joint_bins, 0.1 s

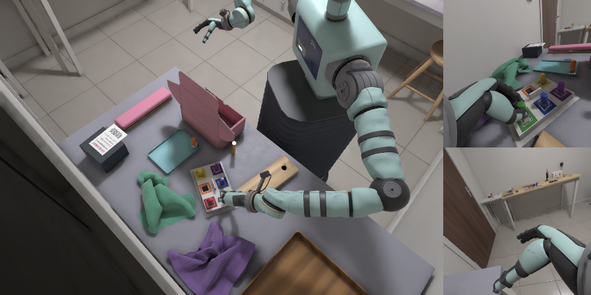R joints -66 131 41 144 43 -98 -117, 413 -333 155, 81 24 -54, 17 -97 -18, 81, tips 13 -10 103, 18 89 104, 3 90 105. L joints 13 83 -25 104 112 -30 17, 468 350 65, 0 -54 -84, -100 5 -4, 9, tips 12 -29 104, 18 -51 105, 3 -49 105. Torso joints 219. Base. Camera 607 702 988, -15 -49 -86, -97 25 3

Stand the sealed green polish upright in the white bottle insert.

128 128 128 128 128 128 128 255 128 128 128 128 128 128 128 128 128 128 126 127 126 128 128 126 0 128 128 128 128 128 128 128 128 128 128 128 128 128
